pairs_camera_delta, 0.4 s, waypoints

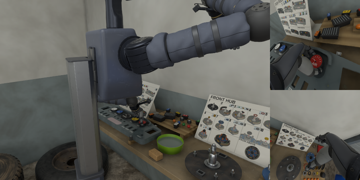R 388 -189 842, 3 96 27, 91 -13 39, 96, tips 15 -12 123, 21 106 124, 4 106 125, -13 107 122, -28 104 102. L 52 221 1321, 23 94 23, -12 27 -96, 35, tips 15 -12 124, 16 -79 125, 6 -45 62, -10 -43 56, -22 -42 51. Base. Camera 1492, -3 -96 -27

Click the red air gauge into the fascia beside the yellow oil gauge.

R: position x=+0 y=+0 z=+0 | L: position x=+0 y=+0 z=+0 rotation rx=-0.1 ry=+0.0 rz=+0.0 grip=+8 thumb thumb_x=+0 thumb_y=+6 thumb_z=+0 index index_x=+0 index_y=-8 index_z=+0 middle middle_x=+0 middle_y=+1 middle_z=+3 ring ring_x=+0 ring_y=+1 ring_z=+2 little little_x=+1 little_y=+1 little_z=+1
